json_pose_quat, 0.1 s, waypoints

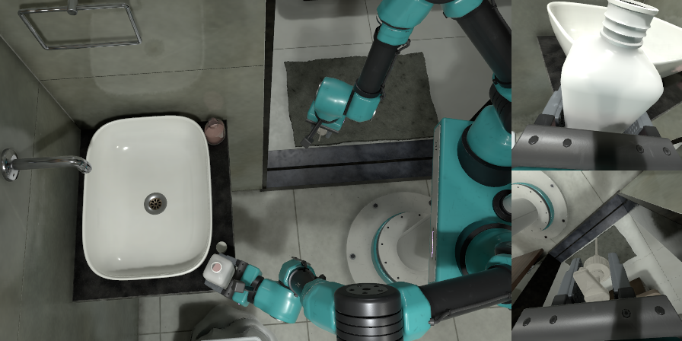R 484 -154 819, 0 0 -100, 97 -26 1, 33. L 705 288 834, 94 -28 -19, -29 -96 1, 64. Camera 576 433 2077, 6 -32 -94, -99 -15 -1
{"right": {"position": [0.484, -0.154, 0.819], "rotation": [0.003, 0.794, 0.607, 0.001], "gripper": 0.033}, "left": {"position": [0.705, 0.288, 0.834], "rotation": [0.095, 0.763, -0.111, 0.630], "gripper": 0.064}}

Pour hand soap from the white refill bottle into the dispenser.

{"right": {"position": [0.485, -0.155, 0.820], "rotation": [0.004, 0.793, 0.609, 0.002], "gripper": 0.029}, "left": {"position": [0.694, 0.282, 0.836], "rotation": [0.097, 0.760, -0.114, 0.633], "gripper": 0.061}}
